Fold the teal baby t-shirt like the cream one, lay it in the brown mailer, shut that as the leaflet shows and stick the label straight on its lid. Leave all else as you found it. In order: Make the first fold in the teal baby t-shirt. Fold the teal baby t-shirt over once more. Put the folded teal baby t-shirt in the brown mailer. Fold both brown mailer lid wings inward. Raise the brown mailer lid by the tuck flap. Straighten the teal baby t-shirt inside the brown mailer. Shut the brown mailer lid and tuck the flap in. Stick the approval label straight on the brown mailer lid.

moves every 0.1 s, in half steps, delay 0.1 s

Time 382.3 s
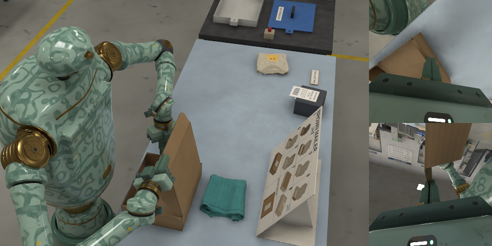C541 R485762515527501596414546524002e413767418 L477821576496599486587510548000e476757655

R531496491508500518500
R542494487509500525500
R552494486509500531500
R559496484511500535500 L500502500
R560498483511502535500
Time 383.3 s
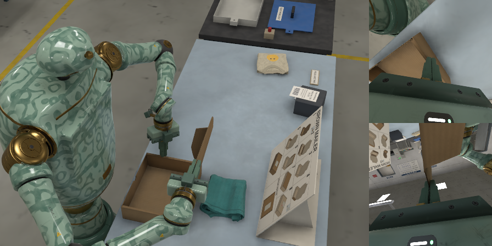C541 R512762507527500596404492526002e431763425 L477821576496599486587510549000e476758655

R556518484509502531500
R553522484509500531500
R549522486508500529500
R545522487508502527500
R542524487506502525500
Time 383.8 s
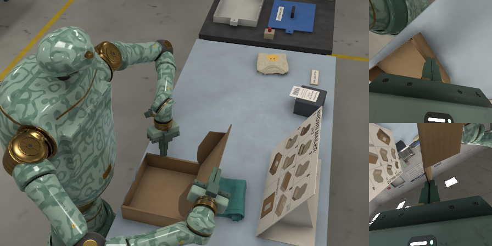C541 R526767503527500596410465525002e441761432 L478822576496599486587510549000e476758655

R539524487508500524500
R538526489508500524500
R536526490506500522500
R531526491506502520500
R525524494506502517500
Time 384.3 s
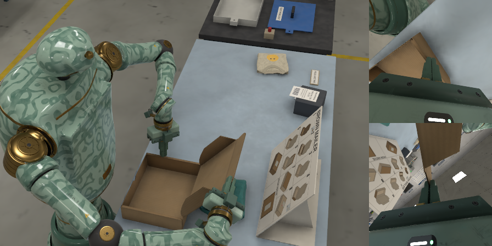C541 R536773500527500596419446523002e450760441 L477821576496599486587510548000e476757655

R518518495505500513500
R513512498503500508500
R506506500
hold
hold
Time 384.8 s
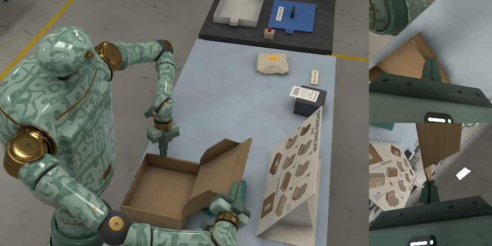C541 R539776499527500596423440522002e454759446 L477821576496599486587510548000e476757655

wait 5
R497500503
R492496503500500497500
R483490506500500492500
R472480507497500483500
R461472510495500479500
R449466513492500473500
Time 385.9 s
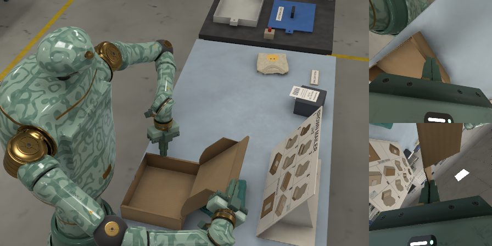C541 R536773500528500596419447524002e448760439 L478822576496599486587510548000e476757655

R444464516492498471500
R441466516492498468500
R440468517490498466500 L499498501500500500507
R441474516492498468500 L502490504500498500500
R445480514492498471500 L504478507500496500504
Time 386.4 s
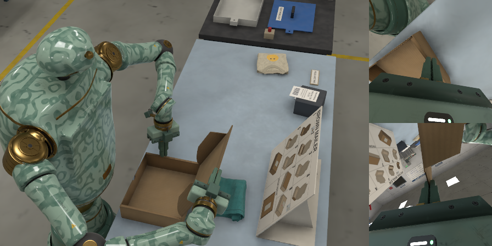C541 R521765505528500596407474527002e436762428 L477821576496599486587510549004e476757656

R449488513492498473500 L510466512500494500500
R451492514492498473500 L516458515500490500504
R448498514491500472500 L520458519500488500500
R445500514492500471500 L523464519500488500505
R444502516491498472500 L529474519500486503500
